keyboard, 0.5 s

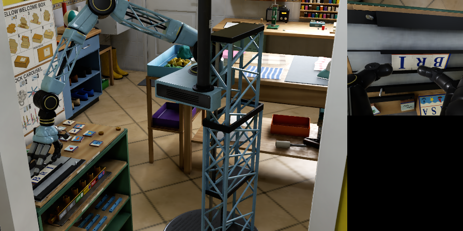R -542 928 1643, -5 99 -12, -34 -13 -93, 49, tips 0 -37 158, 30 124 157, 0 35 161, -30 124 158. Base. Camera 978, 0 40 92, 100 1 0

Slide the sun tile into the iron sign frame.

> r8 w87 i1 x1
